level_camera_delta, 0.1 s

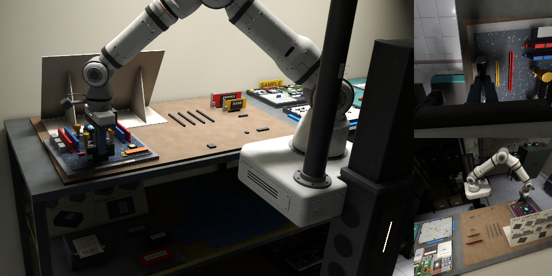R -270 507 1072, -1 100 0, -56 -1 83, 7. Base. Camera 1430, 2 39 92, 100 -6 0

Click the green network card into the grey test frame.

R500498500500500500515 B500500500
